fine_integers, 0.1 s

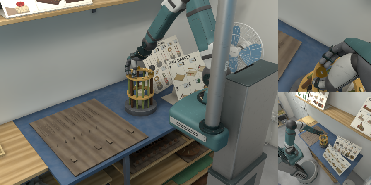R 576 33 1099, 4 16 -99, 98 -19 1, 34, tips 15 22 124, 23 71 125, 7 71 125. Base. Camera -541 906 1764, 67 -56 -48, -65 -76 -2
57575,3332,109885,-23437,-19304,-2013,3364,1482,2245,12408,2344,7095,12497,688,7123,12509,0,0,0

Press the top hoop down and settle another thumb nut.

57536,3365,109860,-22750,-20838,-1107,3328,1452,2191,12406,2340,7000,12464,689,7146,12496,-1,0,2
